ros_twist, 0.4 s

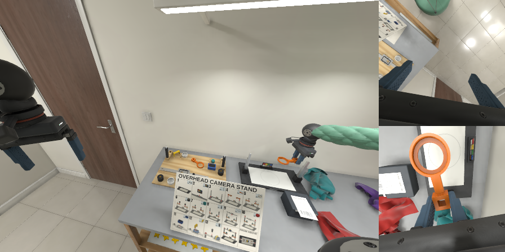R 495 -820 227, 0 1 -100, 93 -36 0, 27. L 499 252 538, 0 0 -100, 0 100 0, 110. Base. Camera 146 -30 796, 83 -25 -50, -29 -96 0

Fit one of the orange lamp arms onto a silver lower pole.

right_twist: {linear: {x: -0.040, y: -0.177, z: 0.019}, angular: {x: -0.01, y: -0.01, z: -0.30}}
right_gripper: {position: 0.000}
left_twist: {linear: {x: 0.000, y: 0.000, z: 0.000}, angular: {x: 0.00, y: 0.00, z: 0.00}}
left_gripper: {position: 0.110}
cmd_vel: {linear: {x: 0.000, y: 0.000}, angular: {z: 0.000}}
